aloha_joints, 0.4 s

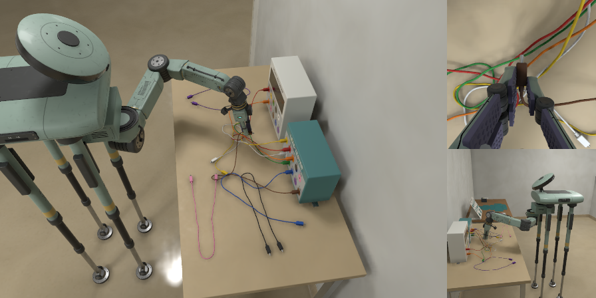R joints -71 101 81 111 -98 -82 -26, 723 92 93, 23 -7 -97, -27 -96 1, 12. Torso joints 603. Base. Camera 477 -896 1175, 9 63 -77, 99 -14 0
[-1.232, 1.763, 1.412, 1.933, -1.706, -1.429, -0.461, 0.10, 0.603, 0.000, 0.000, 0.000]

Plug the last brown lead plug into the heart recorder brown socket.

[-1.203, 1.742, 1.489, 1.646, -1.640, -1.416, -0.440, 0.00, 0.602, 0.000, 0.000, 0.000]
